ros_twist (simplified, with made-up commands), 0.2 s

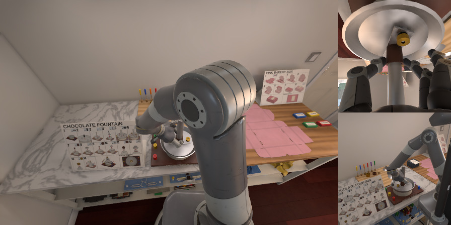R 454 122 137, 30 -56 -77, 92 39 8, 41, tips 0 -33 176, 30 95 176, 0 32 178, -30 94 176. Base. Camera 21 160 783, 70 3 -71, 4 -100 0

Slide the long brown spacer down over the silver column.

twist: {linear: {x: -0.002, y: 0.003, z: 0.005}, angular: {x: 0.00, y: 0.00, z: 0.00}}
gripper: {position: 0.045}
thumb: {thumb_x: 0.000, thumb_y: -0.020, thumb_z: 0.003}
index: {index_x: 0.000, index_y: 0.000, index_z: 0.000}
middle: {middle_x: 0.000, middle_y: 0.027, middle_z: 0.003}
ring: {ring_x: 0.000, ring_y: 0.000, ring_z: 0.000}
cmd_vel: {linear: {x: 0.000, y: 0.000}, angular: {z: 0.00}}
